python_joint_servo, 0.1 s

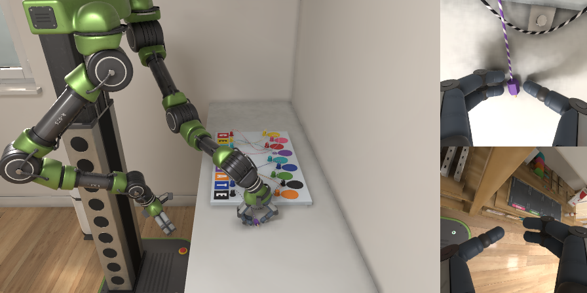R joints -23 -56 122 8 -44 76, 204 -243 774, 59 -36 -72, 22 -79 57, 26, tips 0 -22 129, 12 21 130, -12 21 131. L joints -54 40 50 -33 -67 -117, 505 -287 861, -1 -5 -100, 100 1 -1, 25, tips 0 22 129, 12 -20 131, -12 -20 131. Torso joints 648. Base. Camera 418 -1103 1629, -3 87 -50, 100 2 -3
right.servo_j([-0.409, -0.979, 2.132, 0.132, -0.763, 1.331])
right.gripper.move(0.026)
right.move_thumb(0.000, -0.022, 0.129)
right.move_index(0.012, 0.021, 0.130)
right.move_middle(-0.012, 0.021, 0.131)
left.servo_j([-0.949, 0.692, 0.875, -0.573, -1.161, -2.040])
left.gripper.move(0.025)
left.move_thumb(0.000, 0.022, 0.129)
left.move_index(0.012, -0.020, 0.131)
left.move_middle(-0.012, -0.020, 0.131)
torso.move(0.648)
base.move(0.000, 0.000, 0.000)

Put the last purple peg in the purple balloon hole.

right.servo_j([-0.409, -0.979, 2.132, 0.132, -0.763, 1.330])
left.servo_j([-0.949, 0.695, 0.861, -0.576, -1.152, -2.034])
left.move_index(0.012, -0.021, 0.130)
left.move_middle(-0.012, -0.020, 0.130)
